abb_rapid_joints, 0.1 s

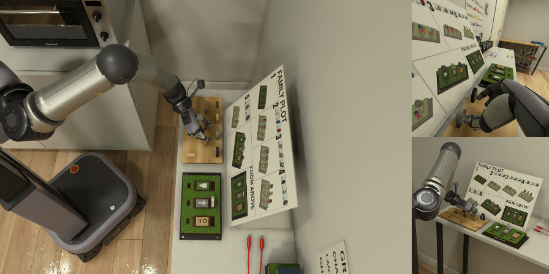R joints 127 26 -1 102 87 65 29, 447 -430 63, 43 -50 -75, -75 -66 0, 21, tips 13 16 104, 13 63 106, 5 36 62, -8 34 55. Torso joints 761. Base. Camera 65 -764 1065, 32 30 -90, 68 -74 0
MoveAbsJ [126.6,26.3,-0.5,102.2,86.9,65.0,28.8], vmax, fine, tool0;
g_MoveTo 21.5;
Set_thumb [12.7,15.6,104.4];
Set_index [12.5,63.2,105.5];
Set_middle [4.9,36.2,62.0];
Set_ring [-8.1,33.9,55.4];
Set_torso [761.0];
Set_base [0.0,0.0,0.0];

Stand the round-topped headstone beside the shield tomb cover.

MoveAbsJ [122.9,25.4,1.0,98.8,86.8,64.8,30.0], vmax, fine, tool0;
g_MoveTo 21.4;
Set_thumb [12.8,15.4,104.4];
Set_index [12.5,62.4,105.5];
Set_middle [4.8,36.5,61.8];
Set_ring [-8.1,34.2,55.1];
Set_base [0.0,0.1,0.0];
